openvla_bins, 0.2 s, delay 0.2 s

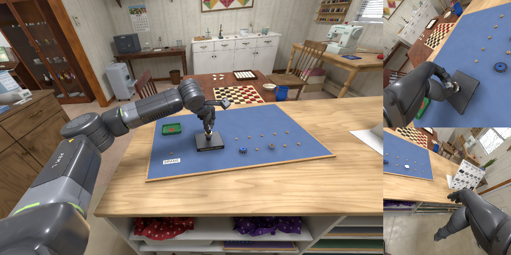R 425 88 148, 8 80 59, 51 -54 66, 96, tips 15 -12 123, 21 106 124, 4 106 125, -13 107 122, -28 104 102. L 70 0 643, 8 80 60, -41 57 -71, 10, tips 15 -34 124, 24 -59 125, 6 -60 125, -10 -42 56, -22 -41 51. Base. Head 31 29. Camera 492, -8 -80 -60

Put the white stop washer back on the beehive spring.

128 128 128 128 128 128 255 128 128 128 128 128 128 128 128 128 128 128 128 128 128 128 128 128 128 128 127 128 36 128 131 128 128 127 128 128 126 128 128 128 128 128 128 128 128 128 128 128 128
